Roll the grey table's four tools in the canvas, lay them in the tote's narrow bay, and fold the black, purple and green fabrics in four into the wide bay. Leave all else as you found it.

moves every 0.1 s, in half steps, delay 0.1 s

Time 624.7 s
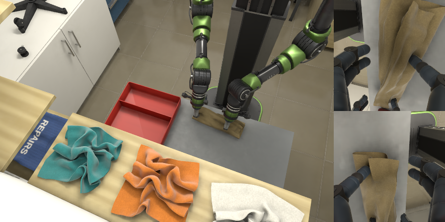C561 R522782412512598517534479592062t500460646i512539647m488539646e525700502 L556780395504598520464520409062t500540645i512461647m488461647e633702443

R503496519494500501500 L506486515494500501500
R503494519489500504500 L506486515492500503500
R505494519487502506500 L506488517489500504500
R507494519487502506500 L506488517487500506500
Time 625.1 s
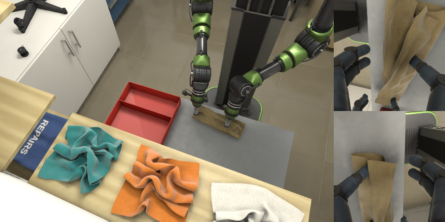C561 R523782415511598514534482592062t500460645i512539647m488539646e525699506 L557778397503598517464517408062t500540645i512461647m488461647e636702444

R507496519485502506500 L507492519485500506500
R508498517485500506500 L507494519485500506500
R506502517485500506500 L509498522485500506500
R506504515483500506500 L507500519485500506500
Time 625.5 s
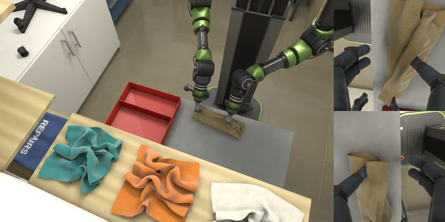C561 R524781418508600506536492593062t500460645i512539647m488539646e523696513 L558777400500600509464508407061t500540645i512461647m488461647e642701446

R506506515483502506500 L509502520483498506500
R506508513483500506500 L507504519483498506500
R506508513485500506500 L507506519483500506500
R504510513485500506500 L505508519485500508500
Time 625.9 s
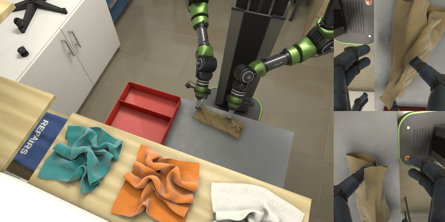C561 R525782420504600496536502593062t500460645i512539647m488539646e520694518 L559777403496600499464498407061t500540645i512461647m488461647e647700446

R504510511485502506500 L508510517485500508500
R505512509483502506500 L508512517483500508500
R505512509483502506500 L506514517483500506500
R505512509483500506500 L506514517483500506500
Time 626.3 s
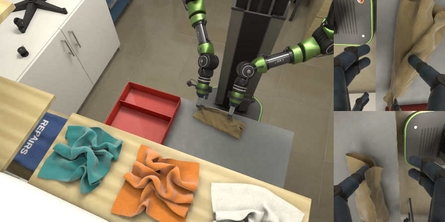C561 R525784422500599487537513592062t500460645i512539647m488539646e515692521 L560778406492599489465487407061t500540645i512461647m488461647e652699444

R503512508485500506500 L504514515485498506500
R503512507485500506500 L506516513485498506500t500501500
R503514507485500506500 L504518511485500506500
R503512505485500506500 L506520511485500506500t500499500
